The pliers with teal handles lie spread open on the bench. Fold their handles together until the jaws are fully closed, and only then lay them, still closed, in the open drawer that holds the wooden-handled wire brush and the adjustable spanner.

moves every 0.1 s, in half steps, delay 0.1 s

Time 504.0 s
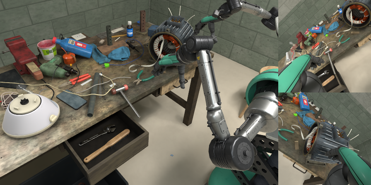C540 R587630521500600500434500575096t515488623i521606624m504606625r487607622l472604602e679610536 L534626423500600499566500425096t515512623i521394624m504394625r487393622l472396602e570633345

hold
R500496500 L500502500
Re496504501 L500510500e494518508
R502496499e495512503 L499518502e488534516
Re491520504 L499526502499500498500e484544519
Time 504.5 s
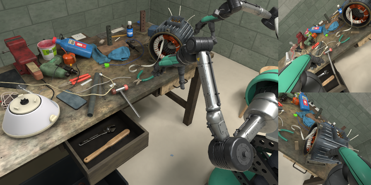C540 R587629521499600500434500575096t515488623i521606624m504606625r487607622l472604602e678610536 L534628423500600499566500425096t515512623i521394624m504394625r487393622l472396602e570635345

Re488518503 L499528502e484546519
R501498498e485526504 L500536500e484556519
Re483528505 L500538500e483558521
Re480528503 L500538500e481560522
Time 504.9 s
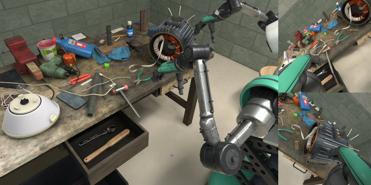C540 R587629521500600500434500575096t515488623i521606624m504606625r487607622l472604602e676615537 L534635424500600499566499425096t515512623i521394624m504394625r487393622l472396602e567646349

Re480530503 L500538500e479560524
R500496500e480528503 L502534499e481556524
Re482524501 L501532498e483552521
Re484522500 L501528498e485546521
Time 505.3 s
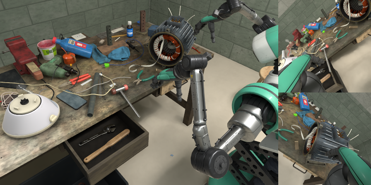C540 R587629521500600500434500575096t515488623i521606624m504606625r487607622l472604602e672621538 L533643424500600499566499425096t515512623i521394624m504394625r487393622l472396602e563659354

R500502500e486522502 L501526498e484540519
R498500501e490514501 L504514499e486530516
Re492514502 L504510499e489522513
L501498498501500502500e494510508
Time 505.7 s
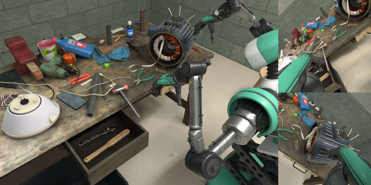C540 R587630521500600500434500575096t515488623i521606624m504606625r487607622l472604602e668626538 L534648423500600499566499425096t515512623i521394624m504394625r487393622l472396602e559669359

hold
hold
hold
hold
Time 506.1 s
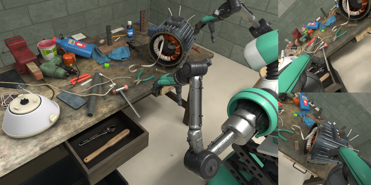C540 R587629521500600500434500575096t515488623i521606624m504606625r487607622l472604602e668626538 L534648423500600500566500425096t515512623i521394624m504394625r487393622l472396602e559669359

L497502513
L493506529500498500500
L487508551500496500500
L479510570500496500500
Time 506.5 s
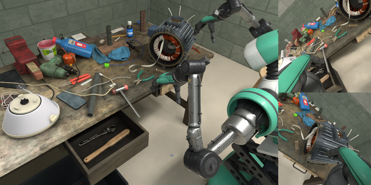C540 R587630521500600500434500575096t515488623i521606624m504606625r487607622l472604602e668626538 L533649427500600500567500425096t515512623i521394624m504394625r487393622l472396602e558668359

L475512585500494500500
L473516594502492501500
L472516598502492501500
L473516600502492501500
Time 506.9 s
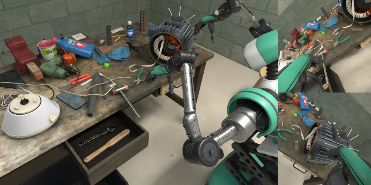C540 R587630521500600500434500575096t515488623i521606624m504606625r487607622l472604602e668626538 L527652449500600499570499429096t515512623i521394624m504394625r487393622l472396602e555651362

L473514600502492501500
L472514598502492501500
L472516598504492501500
L473516600504492501500
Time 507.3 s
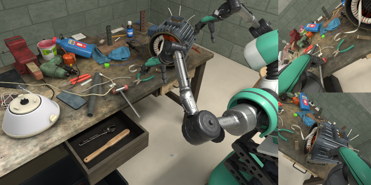C540 R587630521500600500434500575096t515488623i521606624m504606625r487607622l472604602e668626538 L521656470500600499574499433096t515512623i521394624m504394625r487393622l472396602e553632373

L473516600502492501500e489444582
L472518598503492503500
L474526596505494503500
L475536593504494501500
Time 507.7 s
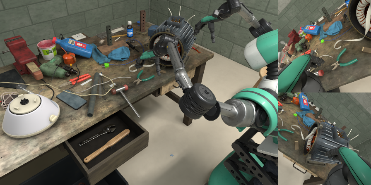C540 R587630521500600500434500575096t515488623i521606624m504606625r487607622l472604602e668626538 L516660488499600499577500436096t515512623i521394624m504394625r487393622l472396602e552623387

L477550585502494501500
L479562576
L482566558502498501500
L488564540
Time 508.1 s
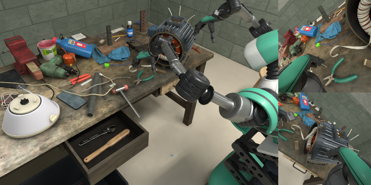C540 R587630521500600500434500575096t515488623i521606624m504606625r487607622l472604602e668626538 L510674507499600500579500439096t515512623i521394624m504394625r487393622l472396602e550621408

L494550524
L495534514
L498518507
hold
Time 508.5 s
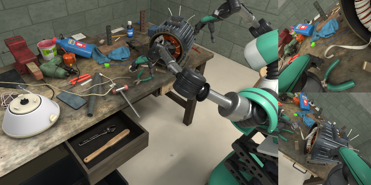C540 R587630521500600500434500575096t515488623i521606624m504606625r487607622l472604602e668626538 L509682511499600500579501439096t515512623i521394624m504394625r487393622l472396602e549623412

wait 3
Lt500498501i500502501m500503500r500503500l500502501
L502502501t500495501m500501500r500505500l500503502
L505506503t500499500i500501500m500501500r500501500l500501500
L505510505t500498501i500503501m500503500r500502500l500501501
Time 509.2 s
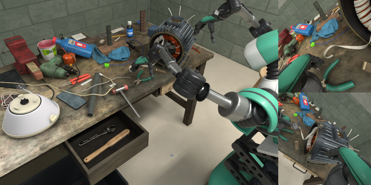C540 R587630521500600500434500575096t515488623i521606624m504606625r487607622l472604602e668626538 L510682511499600501579501439096t515509624i521396625m504395625r488397622l472398603e549623412

L503510505500502500500
L502508506
L501508504i500501500
L502508501
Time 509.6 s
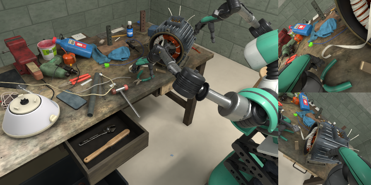C540 R587630521500600500434500575096t515488623i521606624m504606625r487607622l472604602e668626538 L510685512499600501579501438095t515508624i521399626m504398625r488398622l472399604e549623413

L502510499e494512500
L502510499e491518496
L499512498e493514498
L500510500e496508501
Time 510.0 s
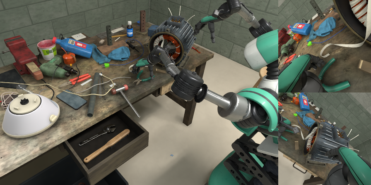C540 R587630521500600500434500575096t515488623i521606624m504606625r487607622l472604602e668626538 L510687512499600501579501438094t515508624i521399625m504398625r488398622l472399604e548626413

L500510500e496510499
L500506500
L499506498
L502508499
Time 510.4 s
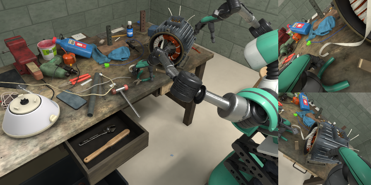C540 R587630521500600500434500575096t515488623i521606624m504606625r487607622l472604602e668626538 L510689512499600501579501438095t515508624i521398625m504398625r488398622l472399604e547628413

L502508499
L502508499
L500508500
L500508500
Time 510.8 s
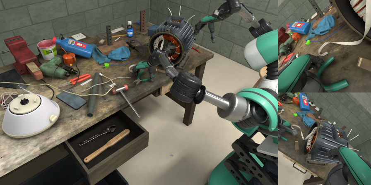C540 R587630521500600500434500575096t515488623i521606624m504606625r487607622l472604602e668626538 L511691512499600501578501438095t515508624i521398625m504398625r488398622l472399604e547628413

L499508498
L500500500i500501501
L500498500
Li500502501
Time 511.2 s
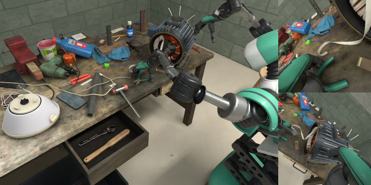C540 R587630521500600500434500575096t515488623i521606624m504606625r487607622l472604602e668626538 L510691512499600501578501438095t515508624i521398625m504398625r488398622l472399604e547628414

hold
hold
hold
Lt500498500i500499499m500502500r500502500
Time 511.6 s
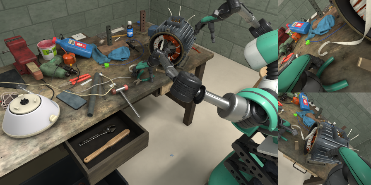C540 R587630521500600500434500575096t515488623i521606624m504606625r487607622l472604602e668626538 L510691512499600501578501438095t515508624i521398626m504398625r488398622l472399604e547628414

L501500498t500495500i500498499m500505500r500505500l500502501
Lt500495500
Lt500495500m500505500r500505500
Lt500495500i500496499m500505500r500505500
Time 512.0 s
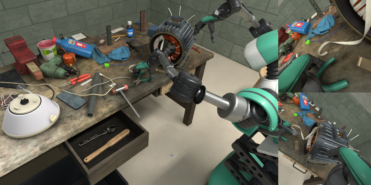C540 R587630521500600500434500575096t515488623i521606624m504606625r487607622l472604602e668626538 L511691512499600501578501438087t515503624i521400626m504403625r488403622l472400605e547628413

Lt500495500m500505500r500505500l500501501
Lt500494500m500505500r500505500
Lt500494500m500501500r500505500l500502501
Lt500494500r500505500l500504502
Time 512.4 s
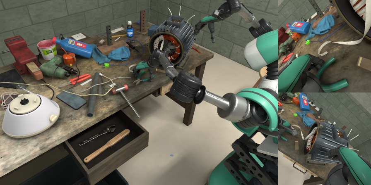C540 R587630521500600500434500575096t515488623i521606624m504606625r487607622l472604602e668626538 L511691512499600501578501438082t515499624i521396625m504407625r488408622l472402606e547628413

Lt500494500m500499500r500505500l500505502
Lt500494500r500505500
Lt500494500r500505500l501504501
Lt500494500r500505500l500506501
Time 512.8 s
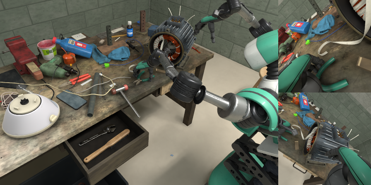C540 R587630521500600500434500575096t515488623i521606624m504606625r487607622l472604602e668626538 L511691512499600501579501438078t515494624i521396625m504406625r488415622l472408608e547628413

Lt500494500r500505500l500508501
Lt500496500i500502500m500501500r500490500l500504501
Lt501478498i500511503m500506500l500492498
Lt502462493i499520504m500511500
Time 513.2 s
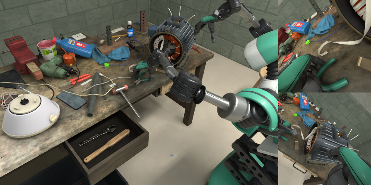C540 R587630521500600500434500575096t515488623i521606624m504606625r487607622l472604602e668626538 L511691512499600501578501438075t515492624i521398625m504407625r488413622l472414609e547628413

Lt504455488i499524503m500513499
Lt502472491i499519501m500514498r500505500
Lt502472488i500525497m500522496r500506500l500504502
Lt502471488r500506500l500508502
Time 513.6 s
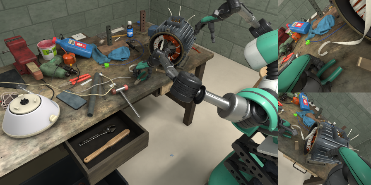C540 R587630521500600500434500575096t515488623i521606624m504606625r487607622l472604602e668626538 L511691512499600501578501438046t516471623i520408627m504412625r488411622l472406607e547628413

Lt502470488i500525497m501523496r500506500l500509502
Lt502467487i500522498m501520497r500506500
Lt502466486r500506500
Lr500506500
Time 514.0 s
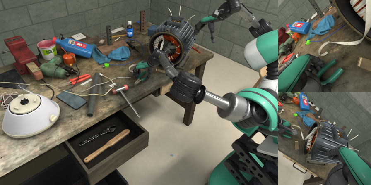C540 R587630521500600500434500575096t515488623i521606624m504606625r487607622l472604602e668626538 L510691512499600501578501438046t516474623i520412626m504414625r488417622l472415609e547628413

Lr500503500
Lr500498500
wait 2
Lr500503500
Lr500505499
hold
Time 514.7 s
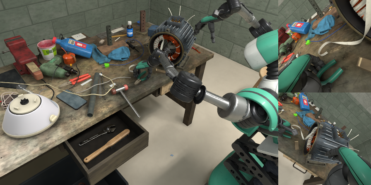C540 R587630521500600500434500575096t515488623i521606624m504606625r487607622l472604602e668626538 L511691512499600501578501438046t516474623i520411626m504414625r488417622l472415609e547628413

Lr500498500
hold
hold
L500488500r500502500
L499470498r500504500
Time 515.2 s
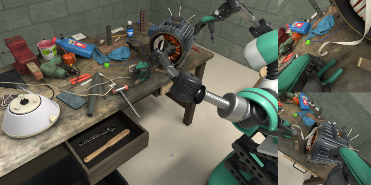C540 R587630521500600500434500575096t515488623i521606624m504606625r487607622l472604602e668626538 L511691512499600501578501438046t516474623i520412626m504414625r487417622l472415609e547628413

L499444496
L496422486500498500500i500520499r500498500
L484420463500496500500
L471434437
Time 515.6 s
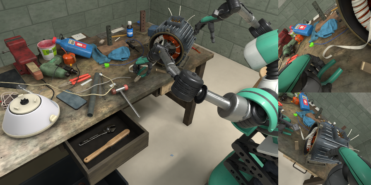C540 R587630521500600500434500575096t515488623i521606624m504606625r487607622l472604602e668626538 L510681511499600500579501439046t516474623i520412626m504415625r487420622l472415609e548625412

L461460417500498500500r500501500
L457484408500496500500t502466485r500503500
L454496405
L454498405500498500500r500498500
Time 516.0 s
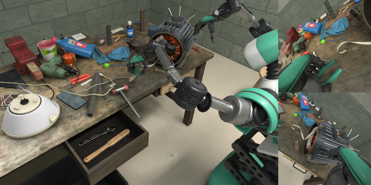C540 R587630521500600500434500575096t515488623i521606624m504606625r487607622l472604602e668626538 L501671492499600501581501441046t515474623i521412626m504415625r487419622l472415609e548627394

L456498404500498500500
L456500404498496501500
L456500404t502466486r500502500
L456500404r500505500
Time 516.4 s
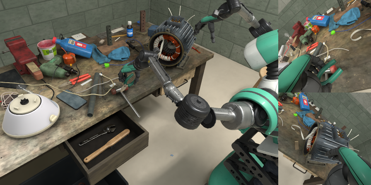C540 R587630521500600500434500575096t515488623i521606624m504606625r487607622l472604602e668626538 L491671472499600501582502443046t515474623i521412626m504415625r487417622l472415609e549635379

L456498404500496500500
L456498404r500498500
L454498405
L454500405498498501500
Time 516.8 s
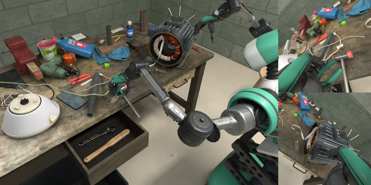C540 R587630521500600500434500575096t515488623i521606624m504606625r487607622l472604602e668626538 L482671453499600501583502444046t515474623i521412626m504415625r487420622l472415609e551641371

L456500406500496500500
L456500406500496500500r500503500
L456502406500496500500
L455510408
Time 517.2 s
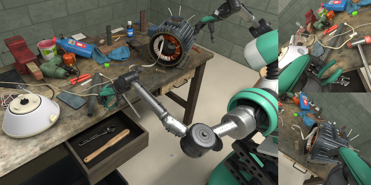C540 R587630521500600500434500575096t515488623i521606624m504606625r487607622l472604602e668626538 L472672433499600501584502446046t515474623i521412626m504415625r487418622l472415609e553649365

L455528415498498501500m500519496r500498500
L455548425498498501500
L462570442
L467582461
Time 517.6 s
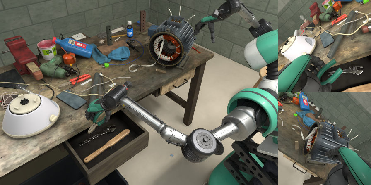C540 R587630521500600500434500575096t515488623i521606624m504606625r487607622l472604602e668626538 L462678414499600501585501448046t515474623i521412626m504415625r487418622l472415609e554652364

L474590480501498502500r500503500
L480588493
L485574498
L490556501r500498500
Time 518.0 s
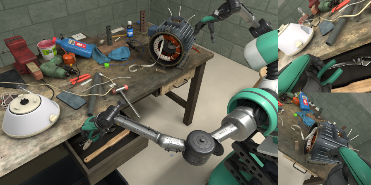C540 R587630521500600500434500575096t515488623i521606624m504606625r487607622l472604602e668626538 L455699409500600501585501448046t515474623i521412626m504415625r487419622l472415609e554654364

L492542502
L494532502
L496514501
L500502500r500502500
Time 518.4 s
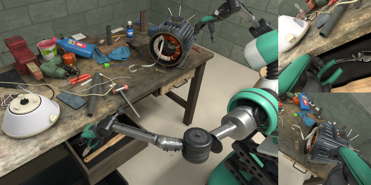C540 R587630521500600500434500575096t515488623i521606624m504606625r487607622l472604602e668626538 L454709409499600501585501448046t515474623i521412626m504415625r487417622l472415609e553653366

hold
hold
Lr500498500
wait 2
Lr500502500
Lr500504500
hold
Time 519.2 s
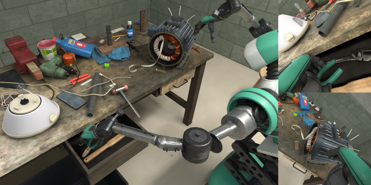C540 R587630521500600500434500575096t515488623i521606624m504606625r487607622l472604602e668626538 L454709409499600501585501448046t515474623i521412626m504415625r487418622l472415609e553654366

Lr500498500
hold
L501498502
L497502503t503466486r500501500
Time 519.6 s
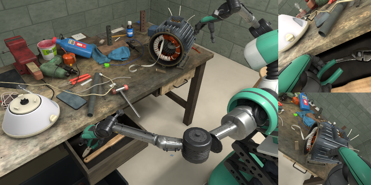C540 R587630521500600500434500575096t515488623i521606624m504606625r487607622l472604602e668626538 L454709409499600501585501448046t515474623i521412626m504415625r487417622l472415609e553654366

L495504503r500504500
L493504504
L492506502r500498500
L494508502e496500507
